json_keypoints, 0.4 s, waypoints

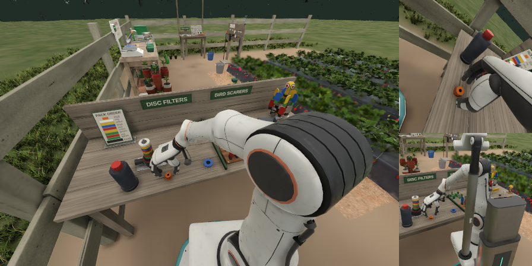R 409 298 49, 0 0 -100, -1 100 0, 58, tips 22 27 177, 34 106 178, 9 106 178, -14 57 94, -30 55 84. Base. Camera 24 152 671, 73 -4 -68, -6 -100 0
{"arm": {"points": [408.6, 297.7, 169.4, 409.1, 258.8, 49.4, 408.3, 336.7, 49.4], "thumb": [21.6, 26.8, 176.7], "index": [33.6, 106.0, 178.3], "middle": [8.7, 106.0, 178.2], "ring": [-13.9, 56.9, 93.9], "little": [-30.1, 55.2, 84.5]}, "base": [0.0, 0.0, 0.000]}

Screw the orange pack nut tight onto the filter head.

{"arm": {"points": [407.5, 295.3, 152.3, 408.0, 262.5, 32.3, 407.3, 328.3, 32.3], "thumb": [21.6, 33.2, 176.7], "index": [33.6, 97.9, 178.3], "middle": [8.7, 99.5, 178.1], "ring": [-13.9, 57.0, 93.8], "little": [-29.8, 55.1, 84.5]}, "base": [-0.1, -0.1, 0.000]}
